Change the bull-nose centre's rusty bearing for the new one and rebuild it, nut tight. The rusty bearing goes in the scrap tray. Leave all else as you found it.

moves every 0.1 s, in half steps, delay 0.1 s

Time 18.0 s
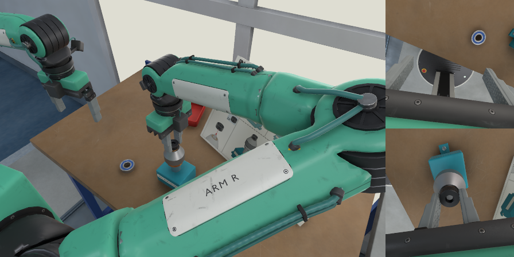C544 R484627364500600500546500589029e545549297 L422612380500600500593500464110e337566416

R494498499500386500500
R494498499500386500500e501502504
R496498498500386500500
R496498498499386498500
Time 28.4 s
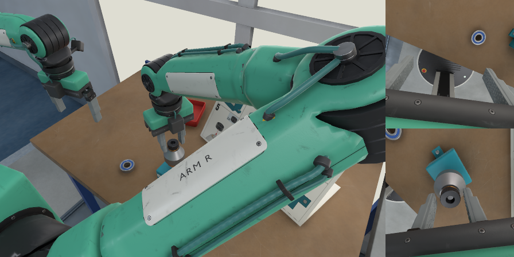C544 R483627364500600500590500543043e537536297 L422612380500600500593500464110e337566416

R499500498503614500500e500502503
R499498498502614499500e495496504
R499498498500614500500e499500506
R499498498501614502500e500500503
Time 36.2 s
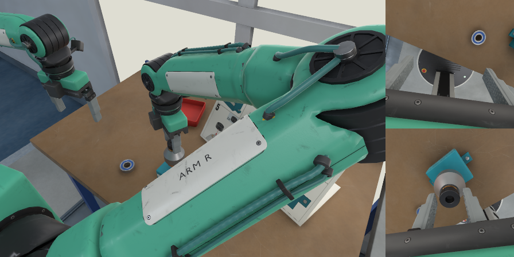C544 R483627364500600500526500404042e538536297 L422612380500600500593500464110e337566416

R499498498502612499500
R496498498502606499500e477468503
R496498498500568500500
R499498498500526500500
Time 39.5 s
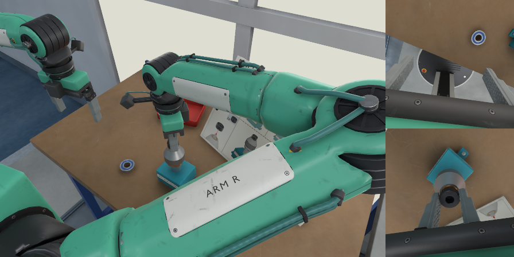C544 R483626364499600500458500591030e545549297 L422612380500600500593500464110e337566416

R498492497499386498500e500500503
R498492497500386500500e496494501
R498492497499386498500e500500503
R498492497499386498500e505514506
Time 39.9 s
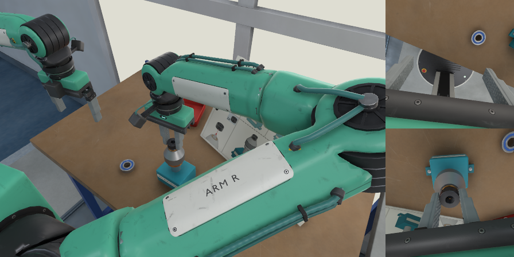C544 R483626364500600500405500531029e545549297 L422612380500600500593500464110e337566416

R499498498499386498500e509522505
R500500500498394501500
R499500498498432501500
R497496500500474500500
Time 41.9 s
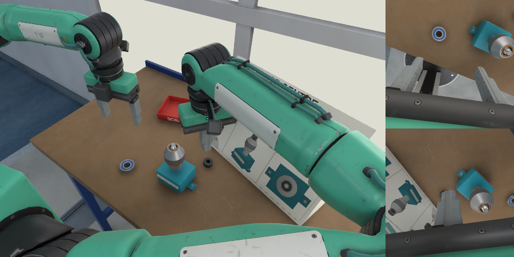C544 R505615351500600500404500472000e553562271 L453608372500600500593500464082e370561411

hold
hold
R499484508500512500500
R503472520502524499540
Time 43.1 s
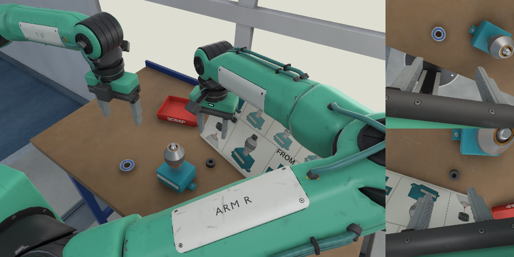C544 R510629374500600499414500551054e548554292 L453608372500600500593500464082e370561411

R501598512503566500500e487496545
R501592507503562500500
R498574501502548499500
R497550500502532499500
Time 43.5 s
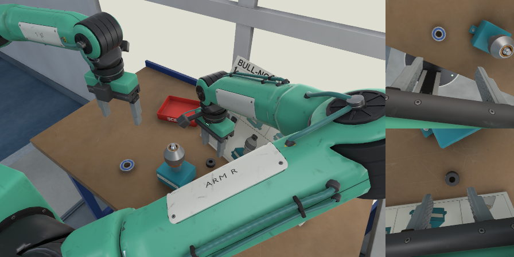C544 R511649376499600499446500584054e546554300 L453608372500600500593500464082e370561411

R497524500
hold
R499496498500500500500
R496496498
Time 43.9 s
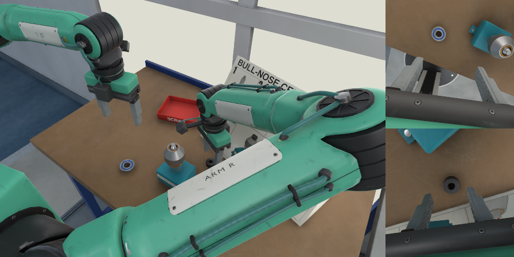C544 R511654376500600500455500589054e546555302 L453608372500600500593500464082e370561411

R496502498
R494522499
R493544501
R493546501
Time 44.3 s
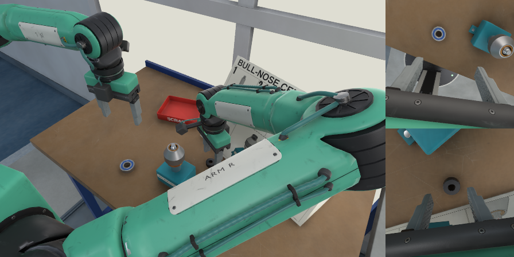C544 R511656376500600500455500589054e546556303 L453608372500600500593500464082e370561411

R494534499
R496516498
hold
hold
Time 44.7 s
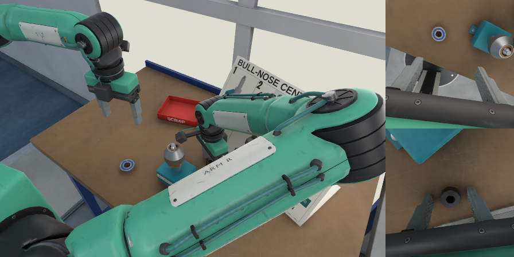C544 R510664376500600500455500589054e546559306 L453608372500600500593500464082e370561411

R499498498502500499460
R499498498502500499460
R499498498500500500460
R497496500500500500490
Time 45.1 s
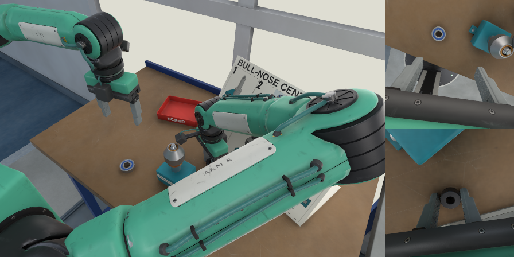C544 R510664376500600500455500589029e546558306 L453608372500600500593500464082e370561411

R497496500500500500490
R497498500500500500490
R499498498
hold
hold
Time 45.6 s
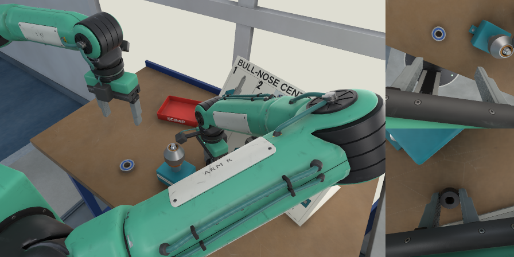C544 R510664376500600500455500589029e546559306 L453608372500600500593500464082e370561411

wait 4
R496496501
hold
hold
hold
R498470497499494498500
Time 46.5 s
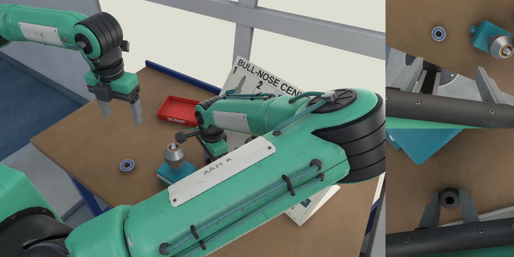C544 R510664377500600500455500589029e546558306 L453608372500600500593500464082e370561411

R498438497499486498500
R499408493500474500500
R503394488500464500500
R508386481500458500500e507480441
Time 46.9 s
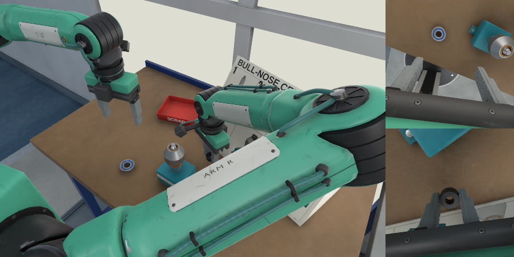C544 R510650376500600500443500582029e546553298 L453608372500600500593500464082e370561411

R512388470500458500500 L500498497
R520396457498458501500 L518500494
R527404443497458500500 L539500488
R535418427499458498500 L561502480
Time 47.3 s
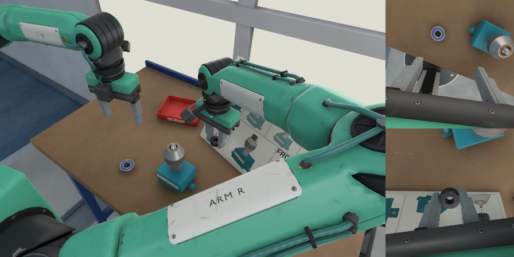C544 R514628369500600500421500561029e548551282 L456608371500600500593500464082e374562409

R540434415499456498500 L578506477
R546454406498456501500 L586514474
R549470401497458500500 L584524475
R549486401497460500500 L572536479
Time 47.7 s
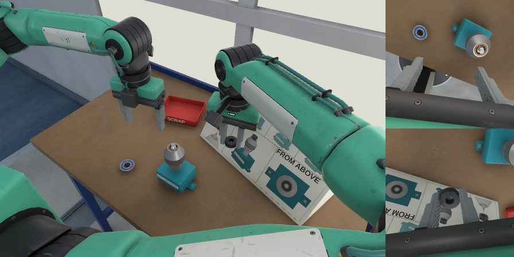C544 R523616351500600501406499533029e552562259 L473611367499600500593501464082e390563402

R546500409497462500500 L553544484
R530516434497470500500 L531544491
R516524459499480498500 L512536496
R506518482499490498500 L501520502
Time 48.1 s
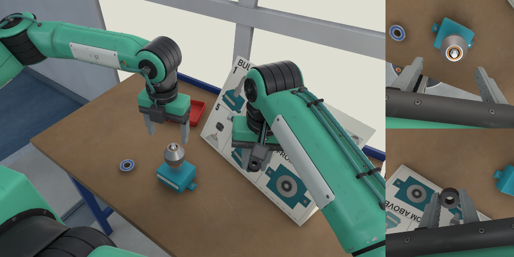C544 R531616336499600501401499511029e553577247 L483619364499600500593501464082e397567399

R501506494499496498500
L498498497
hold
hold
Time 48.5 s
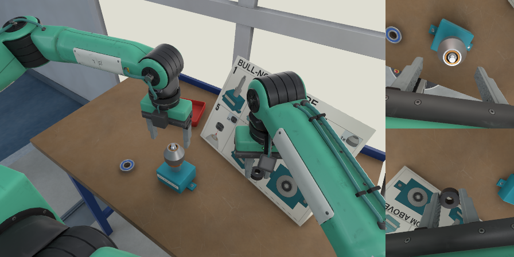C544 R532619334500600500400500506029e553581245 L483621364500600500593500464082e397569399

hold
hold
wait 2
L500522503
L502548506
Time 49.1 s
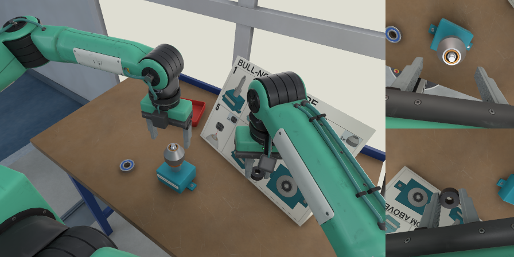C544 R532619334500600500400500506029e553581245 L483622364500600500593500464082e397569399

L502566506
L500566503
L499554498
L499534498
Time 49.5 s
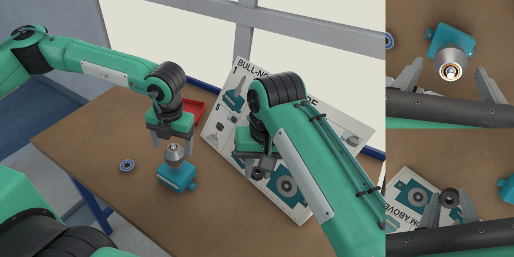C544 R532619334500600500400500506029e553581245 L484635365500600500593500464082e398577400

L497516500
L497504500
hold
L497498500500500500460
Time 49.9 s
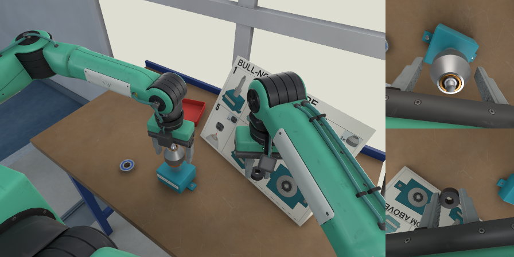C544 R532619334500600500400500506029e553581245 L484639365500600500593500464082e398578400

L497498500500500500460
L497498500500500500460
L496498498500500500460
L496498498500500500490
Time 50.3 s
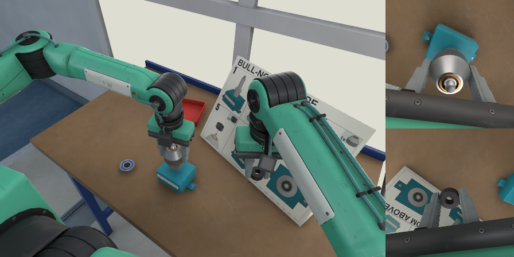C544 R532619334500600500400500506029e553581245 L484639365500600500593500464057e398578400

L496498498500500500490
L496498498500500500490
hold
R496496498
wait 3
L497472500
L497446500
L496424498
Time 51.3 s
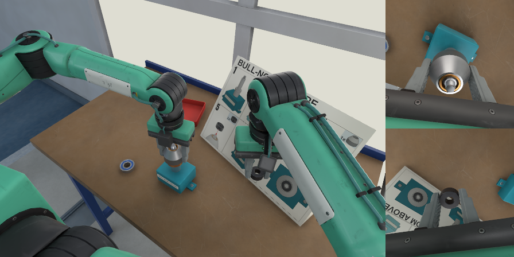C544 R532619334500600500400500506029e553581245 L484636365499600500593501464057e398575400

L494420499e497458492
L491432512e490464497
L485448529e482476506
L471470561e466492521
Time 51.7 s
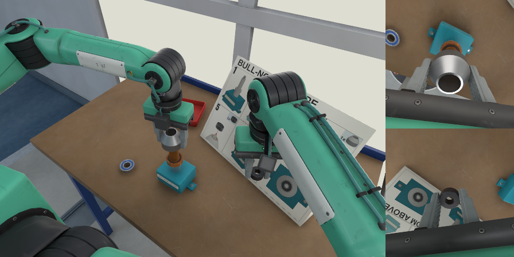C544 R532618334500600500400500506029e553581245 L483622367500600500593500464057e396568400

L459488588e447502533
L451506599e438512538
L451518599e441520535
L456536593e446528532
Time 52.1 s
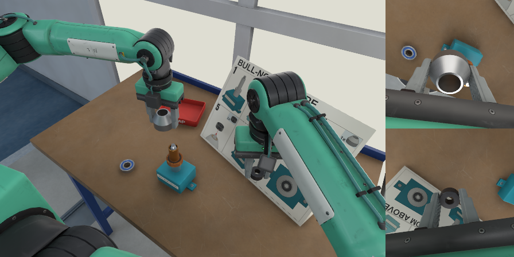C544 R532619334500600500400500506029e553581245 L477621382500600500593500464057e387569406

L461552586e455538527
L465574573e464546523
L471586558e471548518
L478596540e480554513
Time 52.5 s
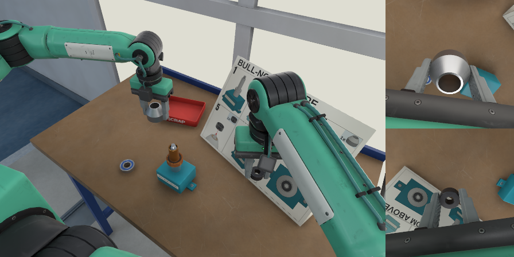C544 R532619334500600500400500506029e553581245 L468635402499600500593501464057e375579413

L485600527e493558508
L493596513e500554503
L495584504e503544500
L497558500
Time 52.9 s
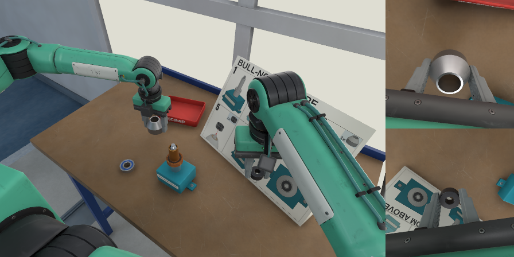C544 R532619334500600500400500506029e553582245 L465656407499600500593501464057e374590414

L497534500500500497525
L498514497
L496502498500500500500
hold
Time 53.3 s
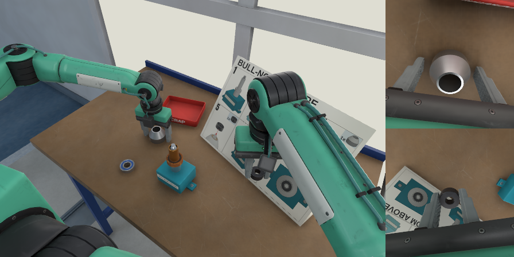C544 R532618334500600500400500506029e553581245 L465663407500600500593500464082e373593414

R499498498
hold
hold
hold
L497470500
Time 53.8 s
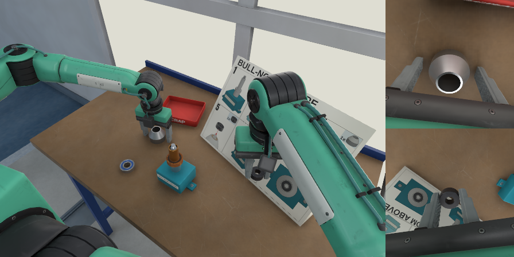C544 R532619334500600500400500506029e553581245 L465663407500600500593500464082e374593414

L499438498
L499408496
L500392490500500500469
L505388481
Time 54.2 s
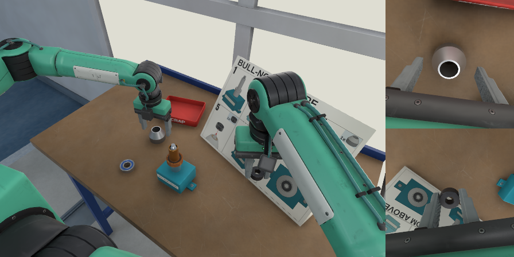C544 R532619334500600500400500506029e553581245 L465650407500600500593500464082e373584414

L511392466
L521404443
L529418427
L537438411
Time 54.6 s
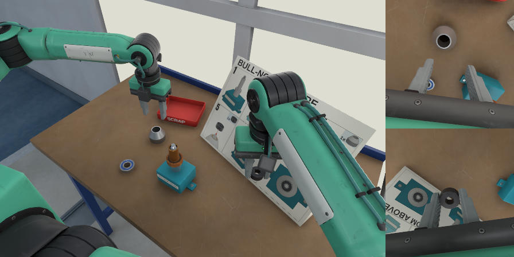C544 R532619334500600500400500506029e553581245 L468631400500600500593500464051e376576412

L541456402
L543474396
L541486397
L537502408
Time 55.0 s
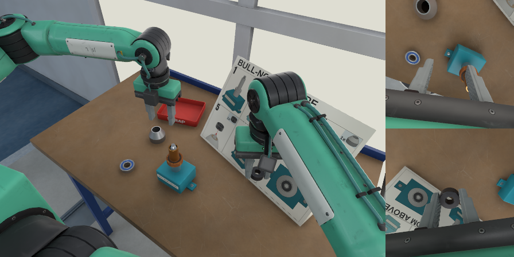C544 R532619334500600500400500506029e553581245 L477621381500600500593500464051e388569405

L531516425
L517538456
L505554481
L499558496e508528501
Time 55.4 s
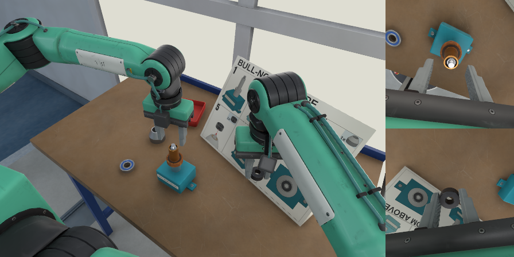C544 R532619334500600500400500506029e553581245 L484624365500600500593500464051e398570399

L496550498e504522502
L497528500
hold
hold
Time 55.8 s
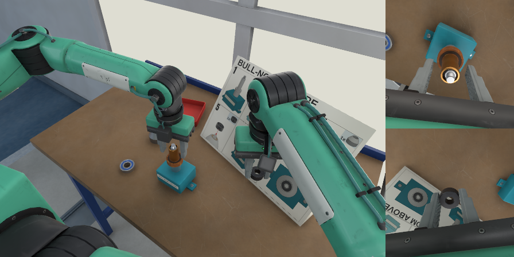C544 R532619334500600500400500506029e553581245 L484635365500600500593500464051e398575400

L496498498500500500460
L496498498500500500460
L497498500500500500460
L497498500500500500474
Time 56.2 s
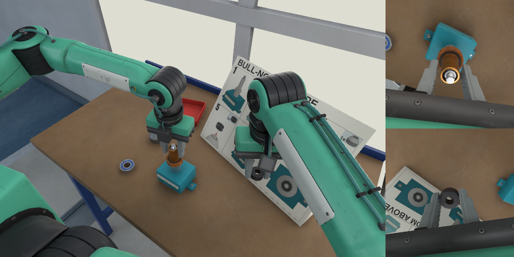C544 R532619334500600500400500506029e553581245 L484635365500600500593500464026e398575400

hold
hold
L497476500
L497452500
L497432500
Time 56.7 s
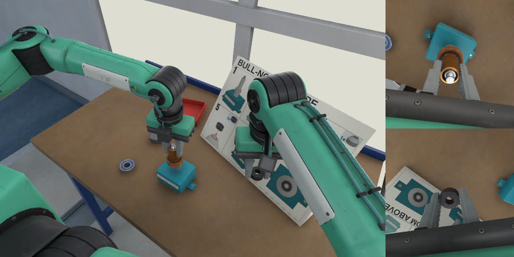C544 R532619334500600500400500506029e553581245 L484632365500600500593500464026e398573400

L496428501
L491436505
L481448512
L459468532
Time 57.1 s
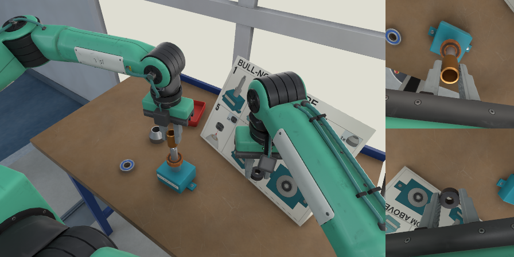C544 R532619334500600500400500506029e553581245 L483619366500600500593500464026e396566399

L437486552
L422508563
L421526564
L429548558
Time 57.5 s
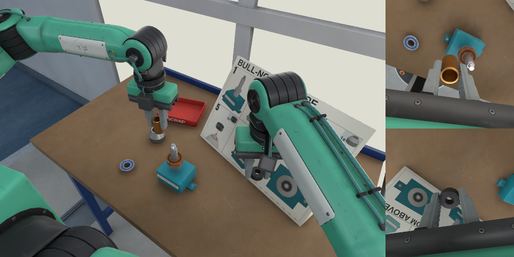C544 R532619334500600500400500506029e553581245 L471618377500600500593500464026e381568409

L438566548
L451584538
L464594528
L474600518e480550513
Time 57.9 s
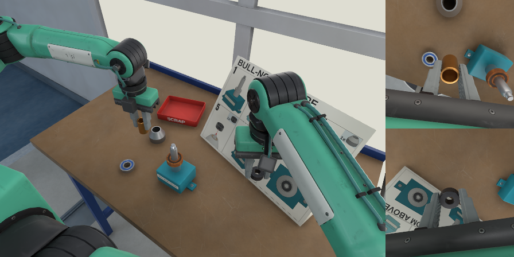C544 R532619334500600500400500506029e553581245 L459633386500600500593500464026e370578414

L483600511e489550509
L489590506e496550505
L494574502e500544503
L497552500e503530500
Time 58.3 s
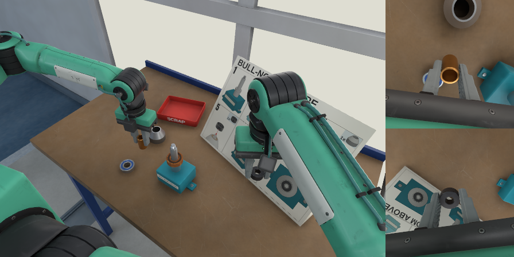C544 R532618334500600500400500506029e553581245 L456653389499600500593501464026e368587416

L499532498500500500526e504520499
L499512498e500508500
hold
hold
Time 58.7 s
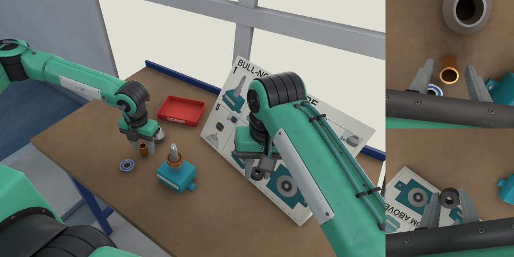C544 R532619334500600500400500506029e553581245 L456660389499600500593500464052e369590416

hold
hold
L497470500
L499440498
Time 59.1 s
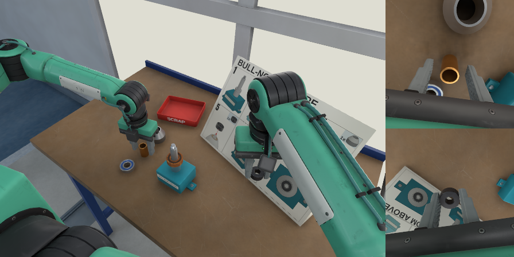C544 R532619334500600500400500506029e553581245 L456659389499600500593500464052e369590416

L502410496
L505398491500500500519
L516390482
L529396472
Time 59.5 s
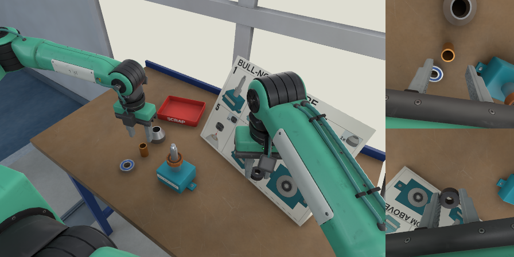C544 R532619334500600500400500506029e553581245 L458638387500600500593500464071e370578415

L545410457
L559426446
L571450435
L577468430
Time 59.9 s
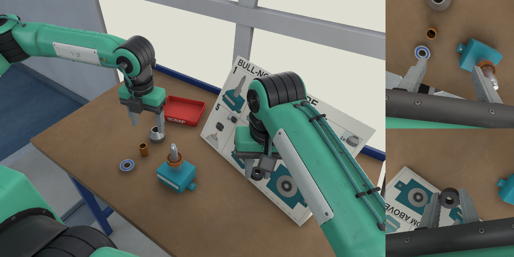C544 R532619334500600500400500506029e553581245 L471622377499600500593500464071e383570408

L574490435e582488452
L563506444
L537530463
L515552483
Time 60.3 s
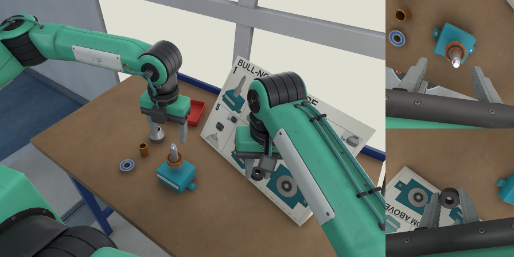C544 R532619334500600500400500506029e553581245 L484623365499600500593501464071e397569399

L502570496
L499578498
L499572498
L499554498
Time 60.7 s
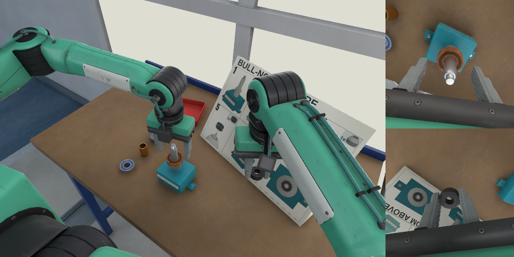C544 R532619334500600500400500506029e553581245 L484639365499600500593501464071e399577400

L497528500
hold
hold
L496496498502500499460
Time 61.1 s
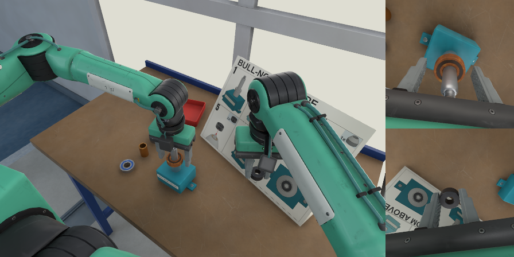C544 R532619334500600500400500506029e553581245 L484643365500600500593500464071e399580400

L498498497502500499460
L499498498500500500460
L497498500500500500460
L497498500500500500490
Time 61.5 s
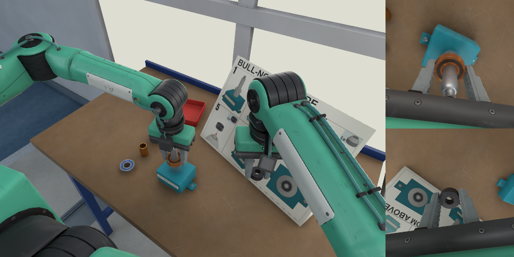C544 R532619334500600500400500506029e553581245 L484643365500600500593500464045e399579400

L497498500500500500490
L497498500500500500490
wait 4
L497472500
L497446500
L497426500
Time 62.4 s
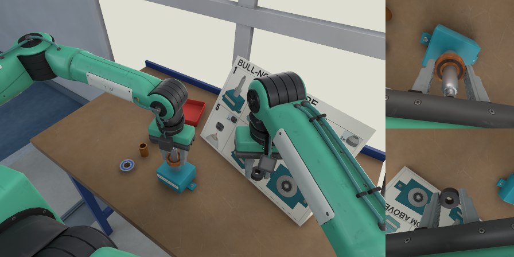C544 R532619334500600500400500506029e553581245 L484639365500600500593500464045e398577400

L497424500
L497428502
L497442512
L498458540
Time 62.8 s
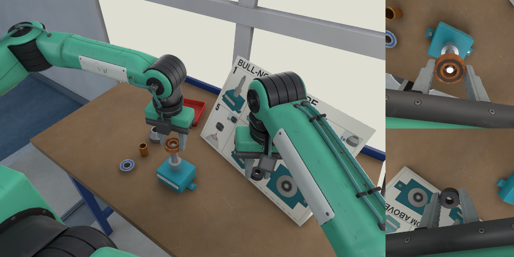C544 R532619334500600500400500506029e553581245 L484625366500600500593500464045e397570399

L499472574
L499486600
L498494611
L499500615
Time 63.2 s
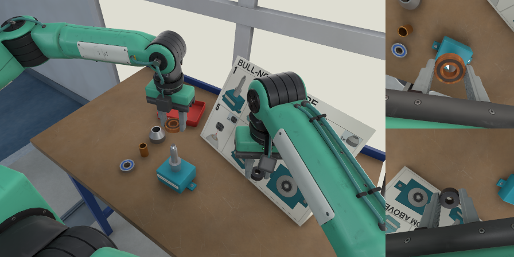C544 R532619334500600500400500506029e553581245 L485620382499600500593500464045e393570402

L499504615
L499510612
L499514612
L499522612
